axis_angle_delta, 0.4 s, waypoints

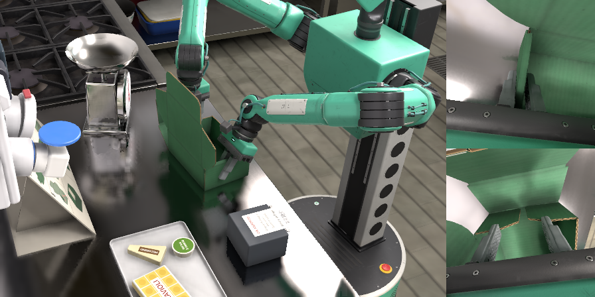R 595 -128 89, 0 0 -100, -100 0 0, 61. L 609 81 40, 50 0 -87, 0 -100 0, 13. Base. Camera 1344 1169 1115, -45 -66 -60, -85 53 5

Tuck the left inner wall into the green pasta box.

right position: 0.1 0.0 -0.2; rotation: -0.90 0.20 -0.39 0.1
left position: 0.0 0.2 0.1; rotation: 0.12 0.61 0.78 0.5; gripper: 0.5
base: 0.0 0.0 0.0
